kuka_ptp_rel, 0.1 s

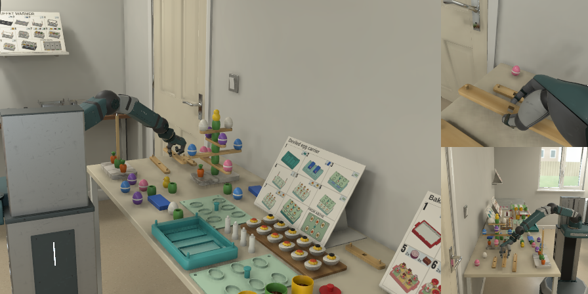R joints 58 63 58 14 41, 511 -659 53, 46 0 -89, 1 -100 0, 15, tips 15 25 124, 15 65 125, 6 44 69. Torso joints 576. Base. Camera -1670 151 745, 87 -42 -27, -43 -90 3

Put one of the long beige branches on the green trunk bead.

PTP_REL {A1 -0.48, A2 -3.91, A3 4.49, A4 -0.44, A5 -0.22}
GRIP(0.0)
SET_middle({middle_x 0.0, middle_y 0.0, middle_z -0.9})
